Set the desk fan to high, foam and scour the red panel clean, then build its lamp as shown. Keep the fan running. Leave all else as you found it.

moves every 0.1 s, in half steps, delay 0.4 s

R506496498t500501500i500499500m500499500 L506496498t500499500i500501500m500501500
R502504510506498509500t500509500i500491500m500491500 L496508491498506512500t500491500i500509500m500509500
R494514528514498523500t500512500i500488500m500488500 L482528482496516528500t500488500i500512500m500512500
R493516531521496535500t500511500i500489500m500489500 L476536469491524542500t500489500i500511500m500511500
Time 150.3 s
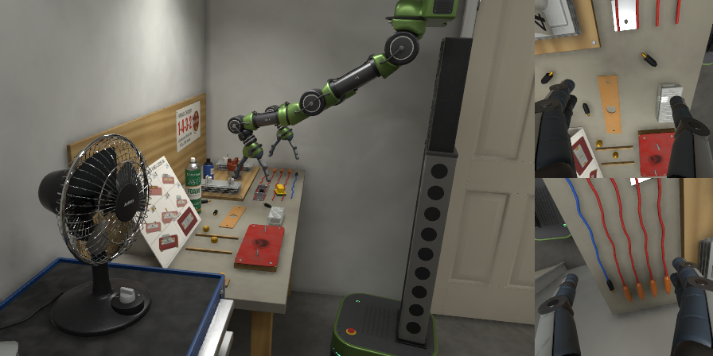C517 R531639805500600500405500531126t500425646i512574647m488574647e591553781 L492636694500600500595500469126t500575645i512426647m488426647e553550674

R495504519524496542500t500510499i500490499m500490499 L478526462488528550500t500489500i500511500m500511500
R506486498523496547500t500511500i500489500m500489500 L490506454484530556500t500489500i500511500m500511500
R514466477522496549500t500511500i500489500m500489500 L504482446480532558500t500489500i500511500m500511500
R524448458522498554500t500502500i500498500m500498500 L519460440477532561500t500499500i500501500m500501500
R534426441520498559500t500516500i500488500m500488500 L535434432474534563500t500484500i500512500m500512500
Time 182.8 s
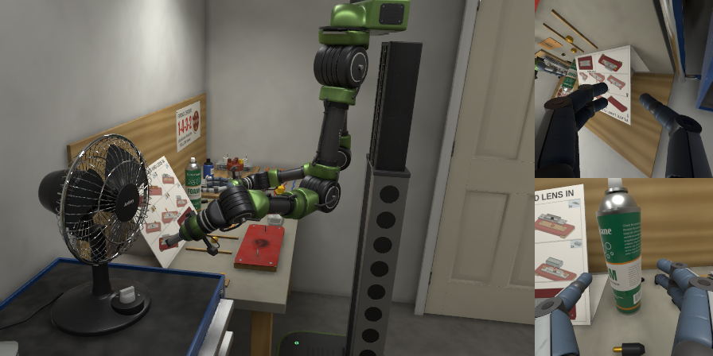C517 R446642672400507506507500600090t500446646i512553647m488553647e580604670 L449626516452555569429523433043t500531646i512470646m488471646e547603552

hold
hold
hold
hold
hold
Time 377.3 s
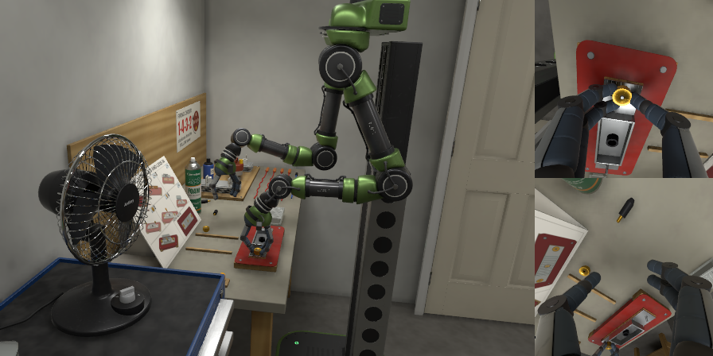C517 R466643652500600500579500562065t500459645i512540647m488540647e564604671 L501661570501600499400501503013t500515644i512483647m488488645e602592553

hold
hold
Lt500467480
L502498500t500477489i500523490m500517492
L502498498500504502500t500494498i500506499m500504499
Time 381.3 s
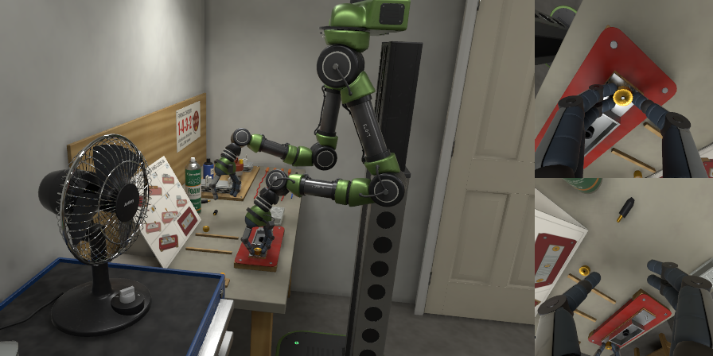C517 R466643651500600500579500562065t500459645i512540647m488540647e564604671 L501661570500600500411500455019t500519646i512482648m488482647e596594546

L502498500500554502500t500472487i500523491m500518491
L500498500500538502500t500471485i500524490m500520491
Li500524489m500519491
Lt500470483i500528486m500521489
Lt500468481i500531485m500524488
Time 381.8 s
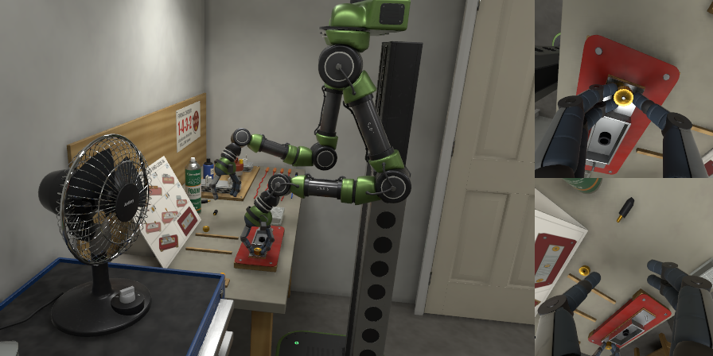C517 R466643651500600500579500562065t500459645i512540647m488540647e564604671 L502661570501600500400501491016t500518645i512483647m488487646e601592550

Lt500466479i500532483m500525487
hold
hold
hold
hold
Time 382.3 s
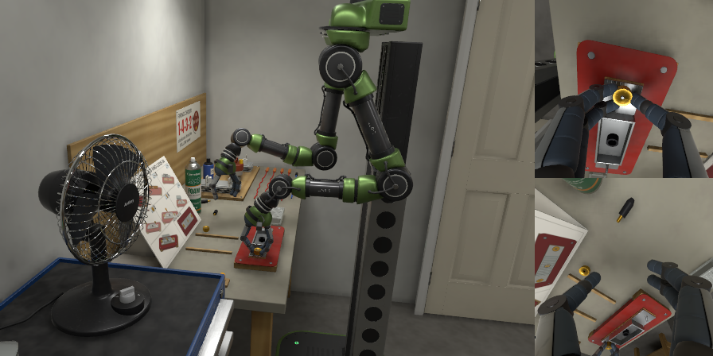C517 R466643651500600500579500562065t500459645i512540647m488540647e564604671 L501661570501600500400501503013t500516644i512483647m488488645e602592553

hold
hold
hold
hold
hold
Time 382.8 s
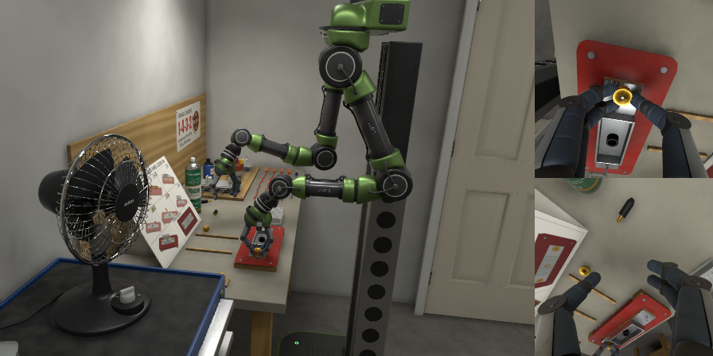C517 R466643651500600500579500562065t500459645i512540647m488540647e564604671 L501661570501600500400501503013t500516644i512483647m488488645e602592553

hold
hold
L502498498500502502500t500476487i500524489m500517492
Lt500492497i500507498m500505498
Lt500501500i500499500m500499500
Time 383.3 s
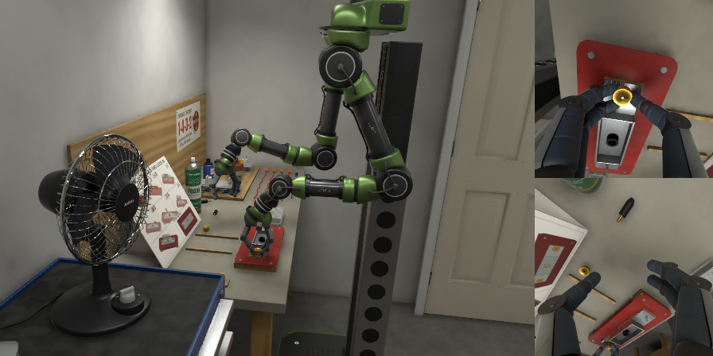C517 R466643651500600500579500562065t500459645i512540647m488540647e564604671 L501661570501600500400501503013t500516644i512483647m488488645e602592553

L502498498500500500500t500502500i500498500m500498500
L504498497500482500500t500503500i500497500m500498500
L504500497500462498500t500504500i500496500m500496500
L502500498500448500500t500508500i500494499m500489500
L502498500500444500500t500508501m500488500
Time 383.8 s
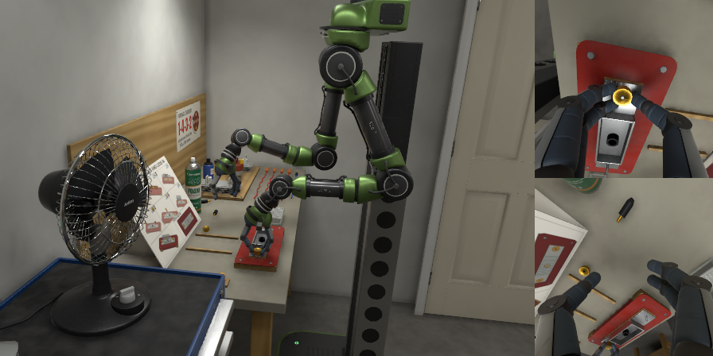C517 R466643652500600500579500562065t500459645i512540647m488540647e564604671 L501661570500600500400500503016t500517644i512482647m488487646e603592554

L500498500498442500500t500504501i500498500m500493501
L500498500498446500500t500500501
L500498500498462500500
Lm500501500
L502500502500494500500
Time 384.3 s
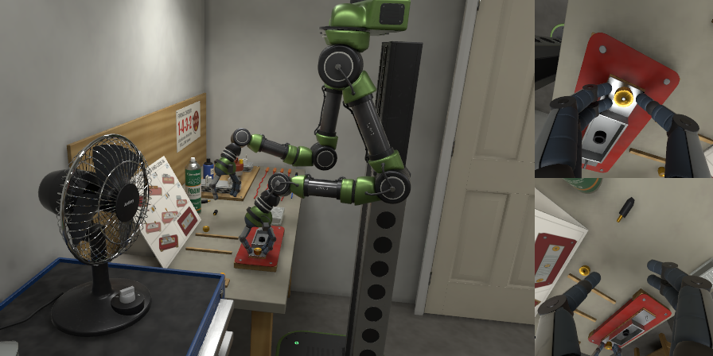C517 R466643651500600500579500562065t500459645i512540647m488540647e564604671 L502661570500600501404501473034t500527645i512475646m488475646e600592549

L502500500
hold
hold
hold
hold
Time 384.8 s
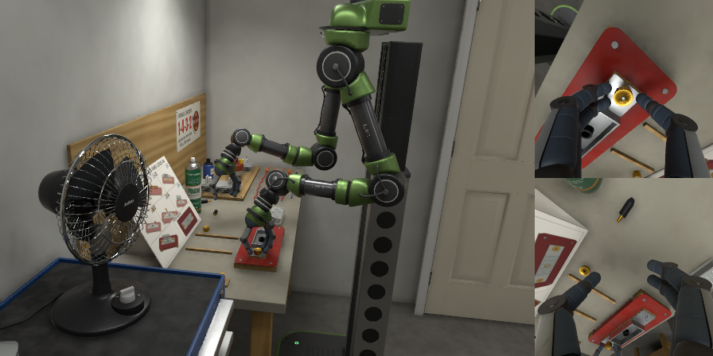C517 R466643651500600500579500562065t500459645i512540647m488540647e564604671 L501661570500600500412500453034t500526646i512475647m488475647e596594546

hold
hold
hold
hold
hold
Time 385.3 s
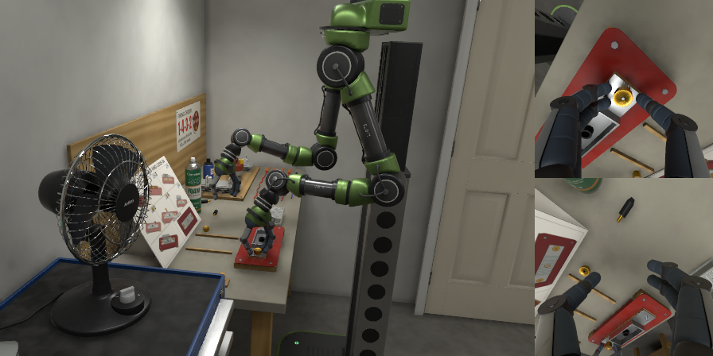C517 R466643651500600500579500562065t500459645i512540647m488540647e564604671 L501661569500600500412500453034t500526646i512475647m488475647e597594547

hold
hold
hold
hold
Lt500495500i500506500m500506500
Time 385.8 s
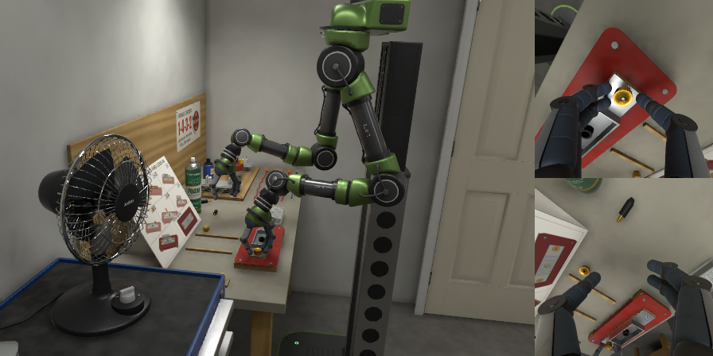C517 R466643651500600500579500562065t500459645i512540647m488540647e564604671 L501661569500600500412500453034t500526646i512475647m488475647e596594547

L502498502500502500500
Lt500495500i500506500m500506500
Lt500495500i500506500m500506500
Lt500495500i500506500m500506500
L502500500500504502500t500499500i500506500m500506500
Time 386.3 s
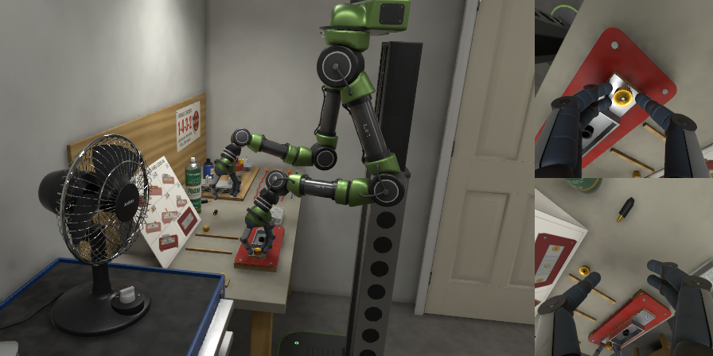C517 R466643651500600500579500562065t500459645i512540647m488540647e564604671 L501661569500600500412500453029t500523646i512478647m488477647e597594547

L500500500500518502500i500501499m500506499
L500500502500536500500t500491497i500508497m500506498
L500500502500550500500t500476489i500519492m500516493
L502500500500556500500t500466480i500528486m500525487
L502498500500556500500t500470484i500526488m500521490
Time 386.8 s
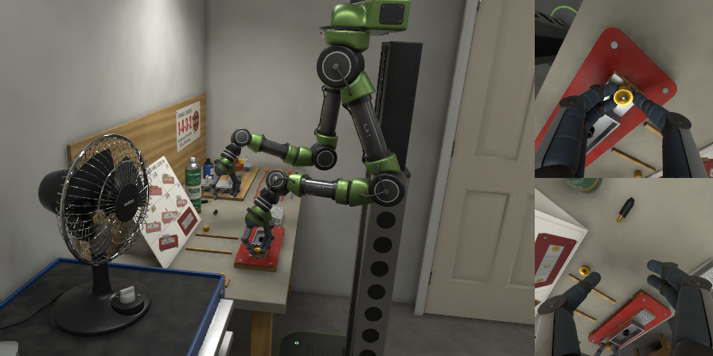C517 R466643651500600500579500562065t500459645i512540647m488540647e564604671 L501661570500600500411500455019t500520646i512483648m488485647e597594546

L502498500498554502500t500469483i500529486m500522489
L502498498500538502500t500467480i500533483m500523488
Lt500466479i500535482m500523487
hold
hold
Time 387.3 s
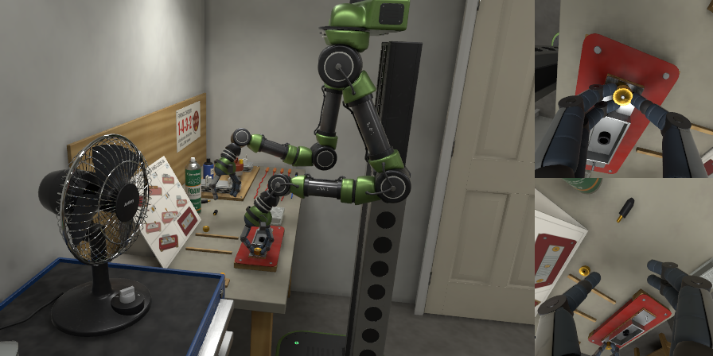C517 R466643652500600500579500562065t500459645i512540647m488540647e564604671 L501661570501600500400501491013t500516644i512482647m488489646e601592550

L502500500500500500500
hold
hold
hold
hold
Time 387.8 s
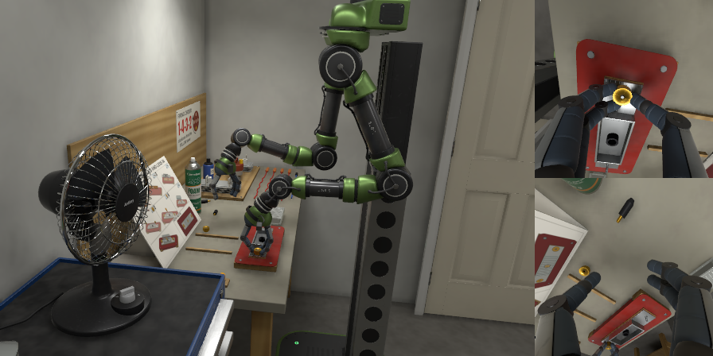C517 R466643652500600500579500562065t500459645i512540647m488540647e564604671 L501661570500600500400500503013t500516644i512482647m488490645e603592554

hold
hold
hold
hold
hold
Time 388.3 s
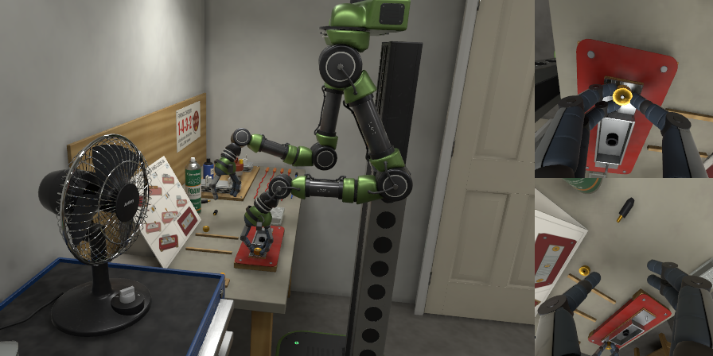C517 R466643651500600500579500562065t500459645i512540647m488540647e564604671 L501661570501600500400501503012t500516644i512482647m488490645e602592553

Lt500467480i500535481m500522488
hold
hold
hold
hold
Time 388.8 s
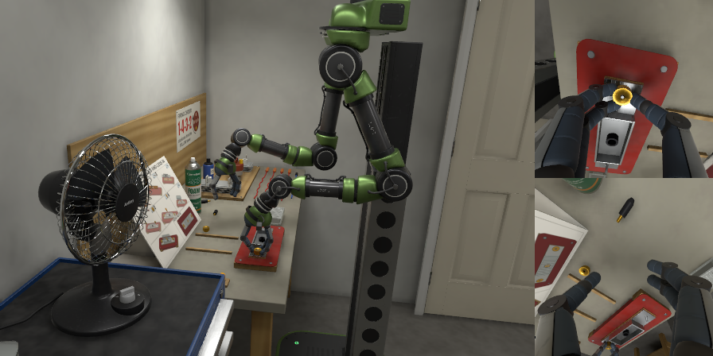C517 R466643651500600500579500562065t500459645i512540647m488540647e564604671 L501661570501600500400501503013t500516644i512482647m488490645e602592553

hold
hold
hold
hold
hold
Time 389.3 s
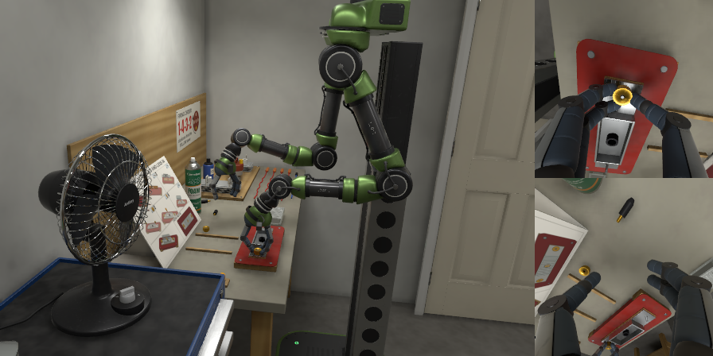C517 R466643651500600500579500562065t500459645i512540647m488540647e564604671 L501661570501600500400501503013t500516644i512482647m488490645e602592553

hold
hold
Li500536480m500522489
hold
hold
